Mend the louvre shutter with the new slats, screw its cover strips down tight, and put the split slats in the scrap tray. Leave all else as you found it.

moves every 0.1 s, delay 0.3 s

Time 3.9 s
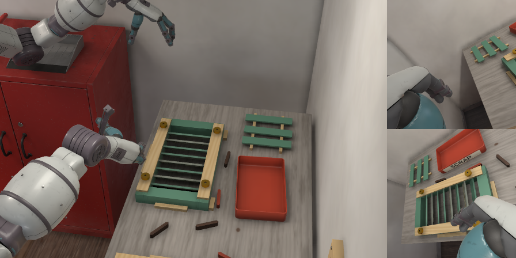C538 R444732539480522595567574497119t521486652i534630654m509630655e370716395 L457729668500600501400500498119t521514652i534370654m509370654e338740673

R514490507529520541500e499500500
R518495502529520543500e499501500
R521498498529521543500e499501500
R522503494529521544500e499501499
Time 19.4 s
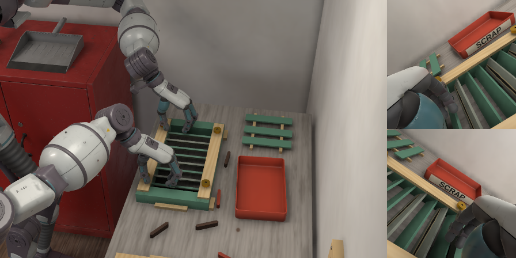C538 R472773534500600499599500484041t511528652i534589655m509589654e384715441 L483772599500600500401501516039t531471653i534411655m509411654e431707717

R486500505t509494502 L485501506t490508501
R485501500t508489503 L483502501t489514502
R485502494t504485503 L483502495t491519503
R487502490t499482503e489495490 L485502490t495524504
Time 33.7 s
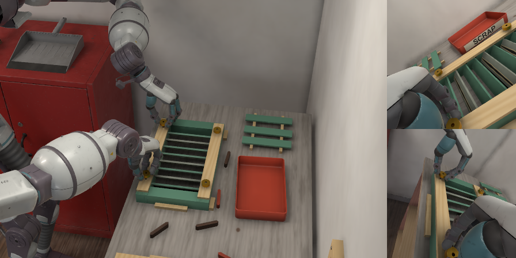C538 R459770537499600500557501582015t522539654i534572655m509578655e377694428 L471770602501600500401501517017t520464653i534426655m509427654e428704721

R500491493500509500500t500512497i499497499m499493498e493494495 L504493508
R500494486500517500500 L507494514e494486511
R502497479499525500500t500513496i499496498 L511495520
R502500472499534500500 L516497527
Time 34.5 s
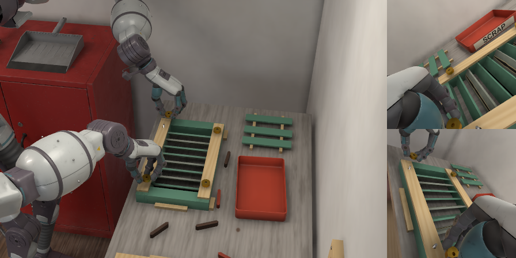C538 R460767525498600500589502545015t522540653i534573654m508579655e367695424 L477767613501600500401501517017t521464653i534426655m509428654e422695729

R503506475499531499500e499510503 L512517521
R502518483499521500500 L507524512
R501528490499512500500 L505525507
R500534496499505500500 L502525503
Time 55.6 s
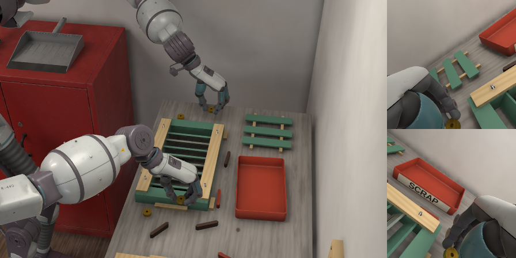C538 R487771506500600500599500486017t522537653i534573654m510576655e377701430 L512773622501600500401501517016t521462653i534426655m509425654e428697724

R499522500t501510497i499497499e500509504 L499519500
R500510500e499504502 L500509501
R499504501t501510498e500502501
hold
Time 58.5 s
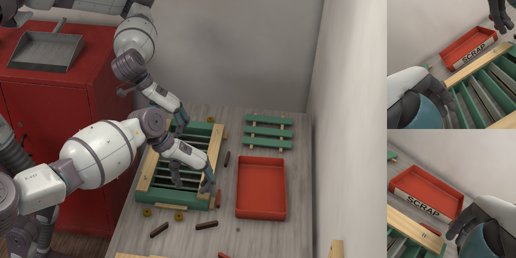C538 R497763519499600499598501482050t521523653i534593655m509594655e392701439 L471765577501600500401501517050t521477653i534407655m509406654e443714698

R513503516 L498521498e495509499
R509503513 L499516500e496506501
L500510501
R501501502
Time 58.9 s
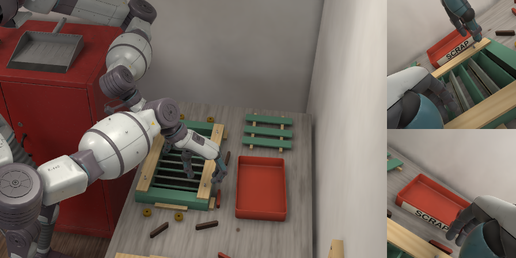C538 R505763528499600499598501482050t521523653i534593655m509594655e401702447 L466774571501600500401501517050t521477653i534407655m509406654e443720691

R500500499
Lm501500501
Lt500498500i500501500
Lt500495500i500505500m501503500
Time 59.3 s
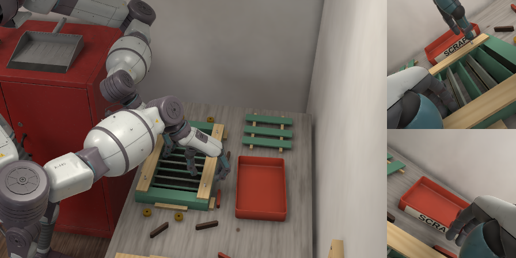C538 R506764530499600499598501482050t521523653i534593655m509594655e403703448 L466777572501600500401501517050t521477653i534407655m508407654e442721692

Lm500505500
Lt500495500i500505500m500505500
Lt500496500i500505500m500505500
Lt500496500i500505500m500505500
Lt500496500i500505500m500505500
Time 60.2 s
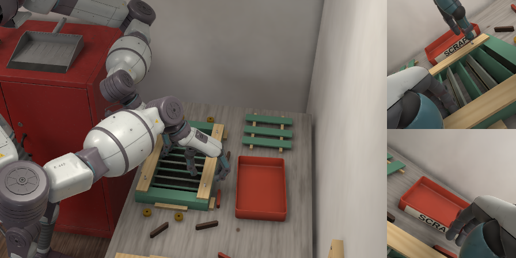C538 R506764530499600499598501482050t521523653i534593655m509594655e403703448 L466777572501600500401501517034t522470653i534416655m509415655e443721692

Lt501489498i499506498m500503498
Lt501485497i499509498m500506498
Lm500506498
L500498500
L500495500
L500493500t501489498i499508498
L499491500t500492499i499506499m500504499
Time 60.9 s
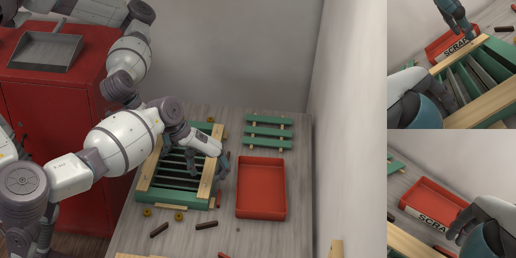C538 R506764530499600499598501482050t521523653i534593655m509594655e403703448 L466776572501600500401501517032t522469653i534417655m509417654e443721692

L499490500
L500489500m500503499
L500489500t501491498
L503491504500504500500t501490498
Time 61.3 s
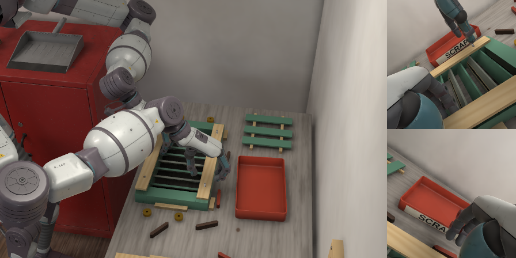C538 R506764530499600499598501482050t521523653i534593655m509594655e403703448 L466773572501600500401501517032t521469653i534418655m509417654e443720692

L506494509500510500500t501491498
L511496519500518500500t501490498m500504499e491473536
L515497527500525500500t501489498i499507498e486464548
L519497533499530500500t501487497m500505498e480458553
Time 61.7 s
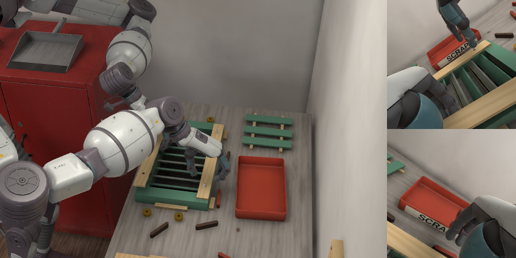C538 R506764529499600499598501482050t521523653i534593655m509594655e403703448 L467770573501600501403501523032t521469653i533418655m509417654e443717695

L520497535499533501500e477458551
L521495535499534501500e478458544
L520496534499533501500e481461535
R501501505 L519497532499530500500e485466526
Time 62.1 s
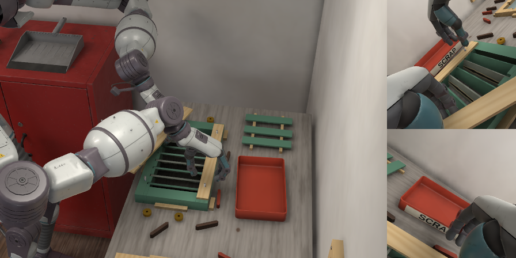C538 R506764530499600499598501482050t521523653i534593655m509594655e403703448 L473769585501600501419500558031t521469653i533418655m509417654e436702714

R503500513 L518496529499528500500e490469519
R504501521 L517497528499526500500e495473512
R506502529 L517497527499525501500
R507502538e521506524 L517497527500524501500
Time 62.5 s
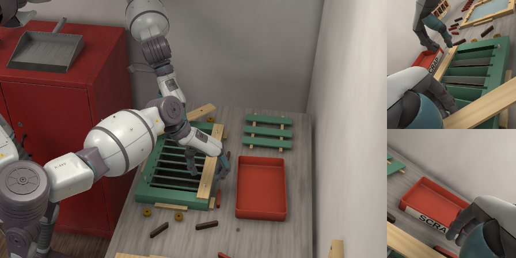C538 R506764532499600499598501482050t521523653i534593655m509594655e404704450 L480767597502600501451500587031t521469653i533418655m509417654e430688725

R508504543500500499500e523506528 L517497527500525500500
R509509547e524508532 L518497528500527500500
R508516544e521513533 L516498527500527501500
R505519531e512513524 L514497521500522501500
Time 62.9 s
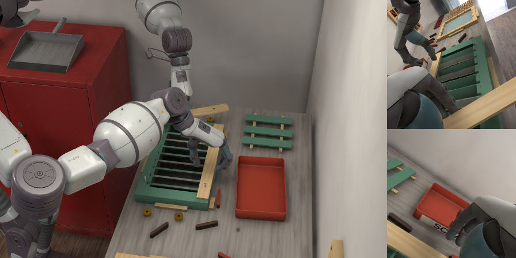C538 R509765546500600499598500482050t521523653i534593655m509594655e412706459 L487766608502600501484500599031t521469653i533418655m509417654e429682727

R502522514e503512513 L509498514500515501500
R500521503e498510505 L504498507
R500516499 L500499502501502500500
hold
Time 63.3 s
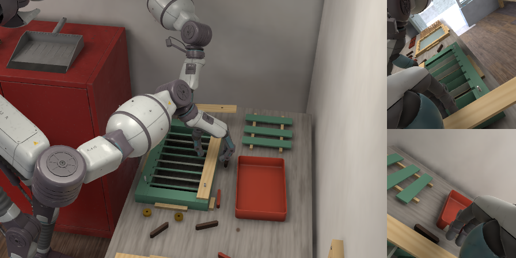C538 R511773559499600499598500482050t521523653i534593655m509594655e418711469 L492765617501600499515501599031t521469653i533418655m509417654e431683726

R500503500
hold
hold
Rt500499500i500499500m500499500
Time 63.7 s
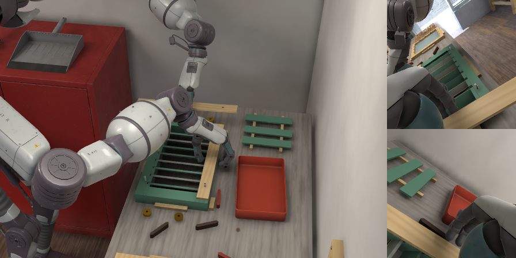C538 R511777559500600499598500482050t521523653i534593655m509594655e417713470 L492765618501600500517500599031t521469653i533418655m509417654e431682726

Rt500503500i500495500m500495500
Rt500504500m500495500
Ri500495500m500495500
Rt500504500i500495500m500495500
Rt500504500i500495500m500495500
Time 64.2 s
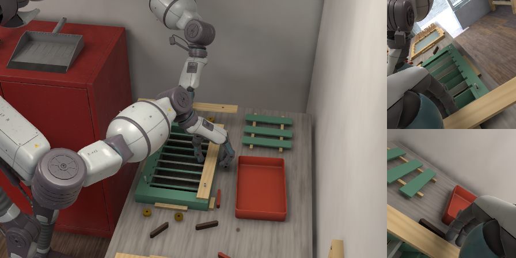C538 R511777559500600499598500482047t521523653i534590655m509591655e417713470 L492765618501600500517500599031t521469653i533418655m509417654e431682726

Rt500504500i500495500m500495500
Rt500504500i500494500m500495500
Rt500499500i500494500m500495500
Rt500502500i500499500m500499500
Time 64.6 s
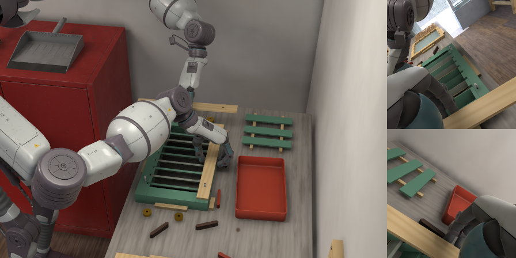C538 R511777559500600499598500482036t522528653i534584655m509585655e417713470 L492765618501600500517500599031t521469653i533418655m509417654e431682726

Rt500507499i499497499m500498499
Rt501513498i499496498m500496498
Rt501514497i499494498m500495498 L500500500t502487497i500508498m499504499
R500499500t501515497i499492498m499493498
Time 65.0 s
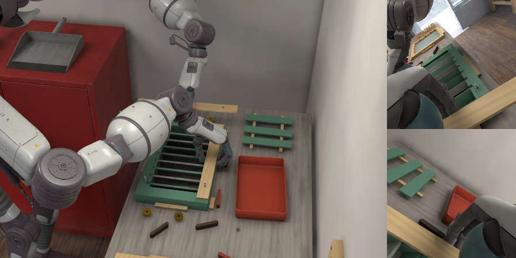C538 R511777559500600499598500482033t522529653i533582655m509582655e417713470 L492765618501600500517500599031t521469653i533418655m509417654e431682726

R500497500
R500495500
R500493500
R500492500
R500490500
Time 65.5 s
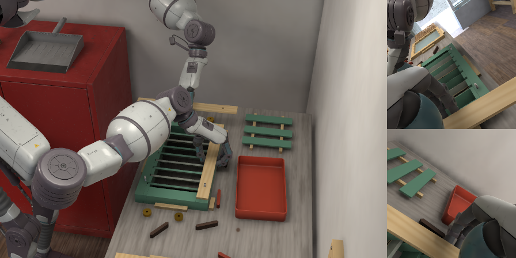C538 R511776559500600499598500482031t522530653i533581655m509582655e417713470 L492765618501600500517500599031t521469653i534418655m509417654e431683726

R500489500
R500488500501499500500
R497491497501496500500
R492495493500491500500e493492484
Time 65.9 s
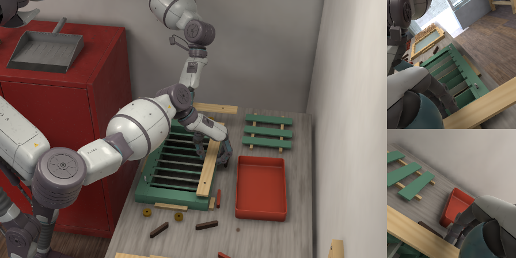C538 R511773559500600499598500482031t522530653i533581655m509581655e417711469 L492765618501600500517500599031t521469653i534418655m509417654e431683726

R486499487500484500500e485489474
R481499482500477500500e478487466
R478499477500472500500e472484461
R475500475501469501500e470482460
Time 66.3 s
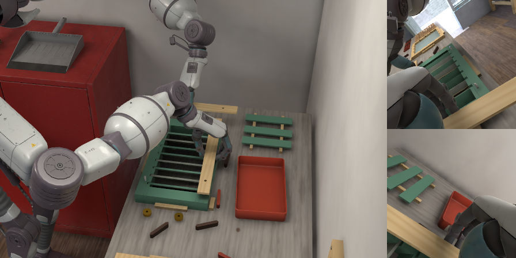C538 R509770557500600499600500491031t522530653i533581655m509581655e415708463 L492765618501600500517500599031t521469653i534418655m509417654e431683726

R474500474501468501500e470479462
R474499474501468501500e472476466
R474500474501468501500e474475470
R474500474501468501500e477476475
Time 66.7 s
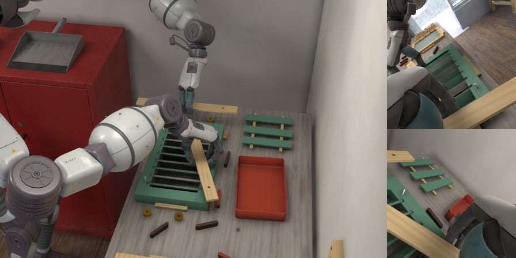C538 R500770548500600499595500530031t522530653i533581655m509581655e403701448 L492765618501600500517500599031t521469653i534418655m509417654e431683726

R474500474501468501500
R476499475501469501500
R476500475501469501500 L500502495
R475501476501469501500 L499505487501500501500
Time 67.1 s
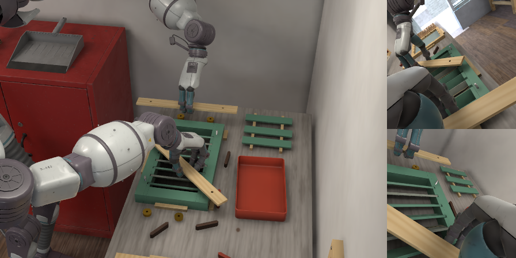C538 R489770538501600499573500568031t522530653i533581655m509581655e394692437 L492765618501600500517500599031t521469653i534418655m509417654e431682725

R478500478501472501500 L498510481501499502500
R482501481500476502500 L497515478501499503500
R487507487500483502500 L498519483
R493515493500490501500 L499520491
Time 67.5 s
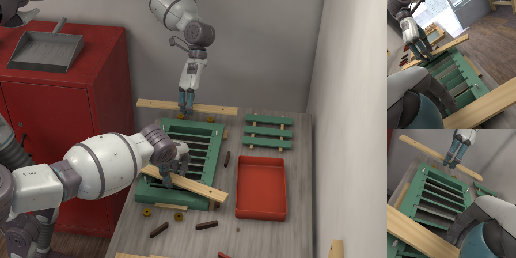C538 R479770528501600500538500593031t522530653i533581655m509581655e387691433 L492766615500600501517499599031t521469653i534418655m509417654e434684723

R496518497500495501500e502506503 L500517499
R498515500 L500512501
R500508500 L500506500
L500504500500499500500
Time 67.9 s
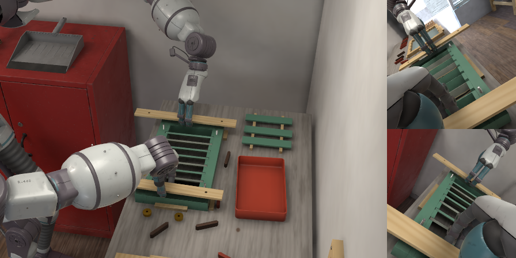C538 R475774523500600501518499598031t522530653i533581655m509581655e386694433 L491774609498600502516499599031t521469653i534418655m509417654e437688719

hold
hold
hold
R500501499t500510498i500495499m500495498 Lt502491498i499506498m500503499
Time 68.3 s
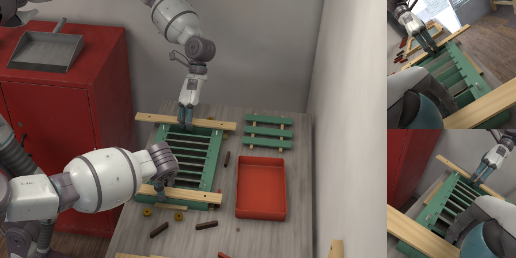C538 R475776524500600501517499599031t521530653i533581655m509582655e387694434 L491776609498600501515499599031t521469653i534418655m509417654e436689719

Rt500503500i500498500m500499500 L500500501t501498500i500502500m500501500
R500500499t500499500i500501500m500501500 Lt500501500i500499500m500499500
L500499501
R500499499t500499500i500501500m500501500 Lt500501500i500499500m500499500
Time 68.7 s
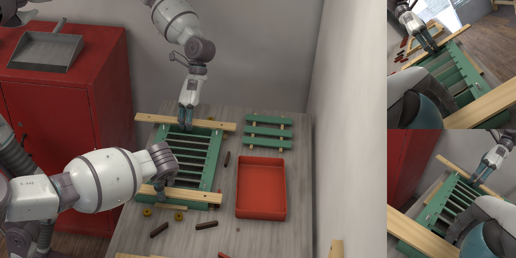C538 R475776523500600501517499599032t521530653i534582655m509582655e386694434 L491776609498600501515499599032t522469653i534417655m509416654e436689719

R500498500t500499500i500501500m500501500 L500497501t500501500m500499500
R500493500t500497500i500503500m500503500 L500489501t500503500i500497500m500497500
R501487501t500495499i500508499m500508499 L502481500t500506500i499492499m500493500e501490502
R502479504t500497500i500506500m500506500 L508474496t500505500i499493499m500495500e506488498
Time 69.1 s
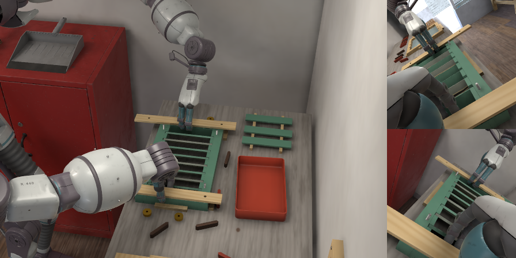C538 R475776523500600500517500599036t521528654i533584655m509584655e386694433 L491776609498600501515499599036t522471653i535415655m509415654e436689719

R502477509502500500500t500499500 L516474492502501500500t500502500
R505479519504500499500t500502500 L531483484504501499500i500499500
R509483529507500499500m500499500e511500507 L546495478505500499500
R513491541509500499500e516508513 L555504473506500499500i500501500
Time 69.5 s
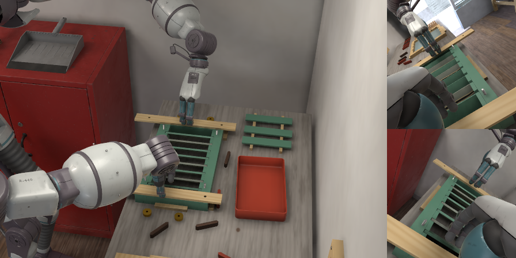C538 R475769525500600501517499599046t521524653i534590655m509590655e387692433 L494767608499600502516498599047t522476653i534408654m509409654e438685718

R516496548511500498500e518515517 L560506472506500498500
R515501554512500498500e519523520 L560507472506501497500
R515501554513500497500e519525522 L559507472506501497500
R515501554513500497500e518527524 L559506472507501497500
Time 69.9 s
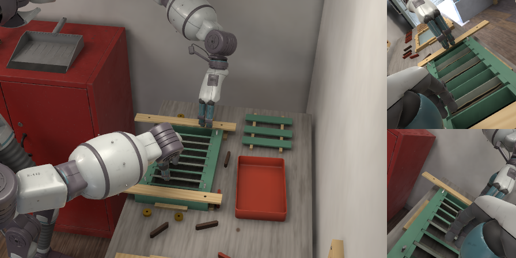C538 R480764541502599513517487598044t521526653i534590655m509590655e393695438 L515766599500600509516491598046t522475653i534409654m509409654e452686701

R515501553513500497500e517527526 L559506471507500497500
R514504550512500498500e515528527 L556508473506500497500
R512506545511500498500e512527526 L551510476506500497500
R509509533508501498500 L537512483505500497500
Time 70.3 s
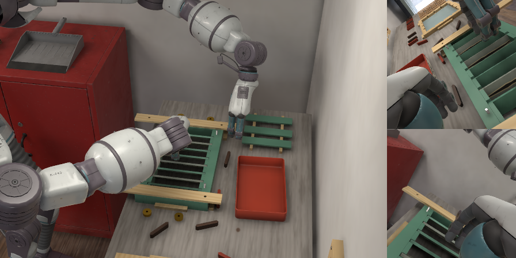C538 R486764563505595529516470594044t521526653i534590655m509590655e401705448 L539768588502598517517482597046t522475653i534409654m509409654e464687674

R506511521505501498500 L522513489
R502509510 L510510496
L503505499501501498500
R500500501501500499500
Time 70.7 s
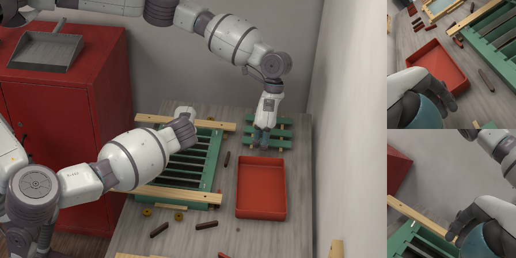C538 R490767578506591540515460590044t521526653i534590655m509590655e405714457 L555773581503597523516477596046t522475653i534409654m509409654e469689650

L500501500500500499500
L500501500
hold
Lt498511500i498503501m498503501
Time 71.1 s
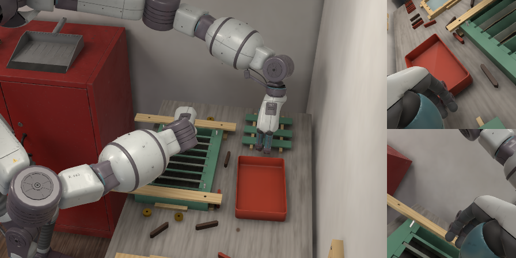C538 R490768579507591541515458590044t521526653i534590655m509590655e405716457 L556774581505597524516476596046t522475653i534409654m509409654e469690648

Lt497514501i498507499m498507498
hold
Lt498509500i499507499m498507498
Lt499508500i499507499m499506498
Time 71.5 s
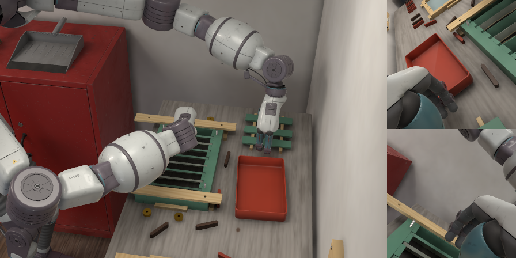C538 R490768579507591541515458590044t521526653i534590655m509590655e405716457 L556774581505597524516476596051t520483654i532412655m507412655e469690648

Lt499507500i499507499m499506498
Lt499506500i500507498m500506497
Lt499505500i500507498m500506497
Lt499505499i500507498m500506497
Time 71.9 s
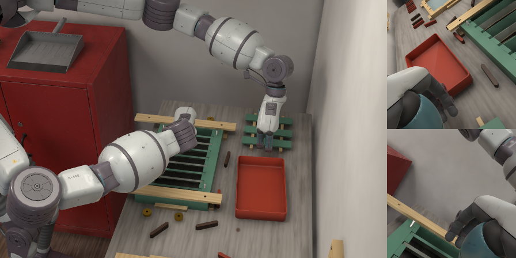C538 R490768579507591541515458590044t521526653i534590655m509590655e405716457 L556774581505597524516476596053t518494654i531421653m506420651e469690648

Lt499504500i499506498m500506497
Lt499504500i499506498m501506497
Lt500503500i499506498m501506497
Lt500503499i500506497m501505497
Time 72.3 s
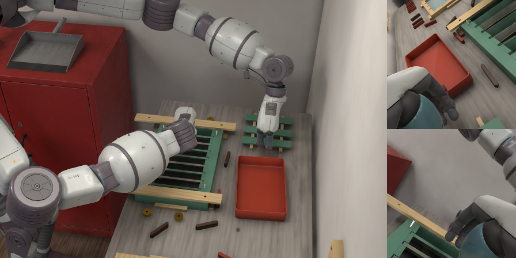C538 R490768579507591541515458590044t521526653i534590655m509590655e405716457 L556774581505597524516476596051t517500654i531429651m506428648e469690648

Rt501507500i498496500m498496500 Li500506497m500505497
Ri498497500m498497501 Li500506497m500505498
Rt501507500i498497500m498497501 Li500506497m500504499
Rt500505500i499497500m498496500 Li500506497m500504499
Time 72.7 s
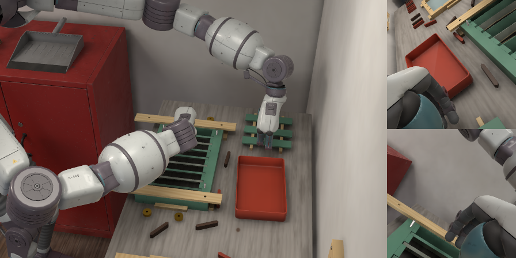C538 R490768579507591541515458590042t521527653i533590655m508589655e405716457 L556774581505597524516476596048t517503653i530436647m507434644e469690648

Rt500503500m498495499 Li499506497m500504498
Ri500497500m499495499 Lt500499500i499505497m500504498
Ri500497500m500495499 Li499505498m500504498
Ri500497500m500495499 Li500504498m500504498
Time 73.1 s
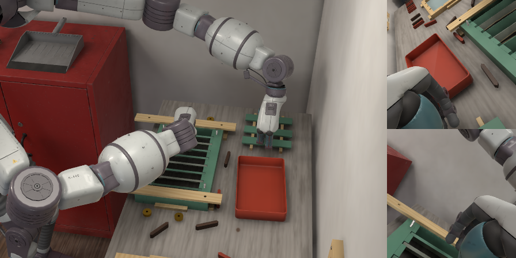C538 R490768579507591541515458590029t522535653i531585655m505584655e405716457 L556774581505597524516476596042t517504653i530444644m507439642e469690648

Ri500497500m500495499 Lt500499500m500504498
Ri500497500m500495499 Lt500498501m501504498
Ri500497500m501495499
Ri500497500m501495499
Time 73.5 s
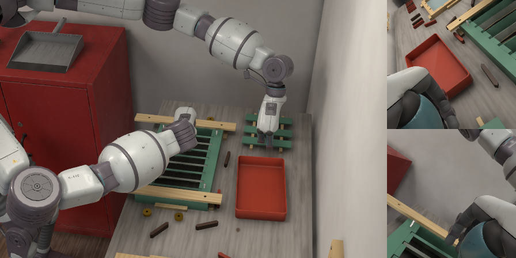C538 R490768579507591541515458590024t522535653i531582655m505578654e405716457 L556774581505597524516476596036t517503653i529449641m506444640e469690648

Ri499496500m500495499 Lt500502500
Ri499496500m500495499 Lt499503500
R500501500i499495499m500495498 L501504501t499504499
R500503501i500494498m500495498 L501511502t499503499
